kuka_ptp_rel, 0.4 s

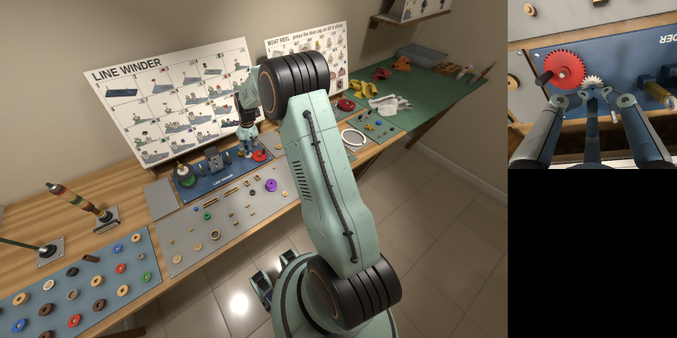R joints 11 38 84 3 49 -64, 541 -112 51, 0 0 -100, 63 78 0, 1, tips 0 -7 147, 8 5 147, -9 5 147. Torso joints 246. Base. Camera 37 171 669, 50 -32 -80, -53 -85 0

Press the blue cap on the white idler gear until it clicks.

PTP_REL {A1 0.03, A2 0.65, A3 -0.29, A4 0.03, A5 -0.36, A6 -0.06}
GRIP(0.0)
SET_thumb({thumb_x 0.0, thumb_y 3.3, thumb_z -2.0})
SET_index({index_x -4.5, index_y -2.9, index_z -2.6})
SET_middle({middle_x 4.4, middle_y -2.1, middle_z -2.0})
